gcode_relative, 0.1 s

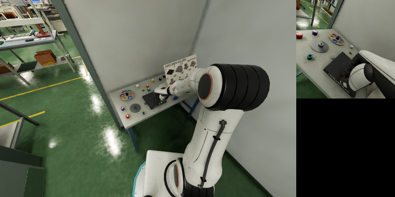R 593 130 43, 3 4 -100, 70 72 5, 0, tips 21 50 176, 23 76 179, 9 64 89, -15 61 79, -31 59 72. Base. Head 6 48. Camera 20 164 722, 66 7 -75, 10 -100 0

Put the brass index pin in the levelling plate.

G91 G1 X0.0 Y0.0 Z0.0 A0.0 B0.0 C0.0 S1.8
M100 (thumb) -0.1 -1.1 0.0
M100 (index) -0.6 1.9 0.0
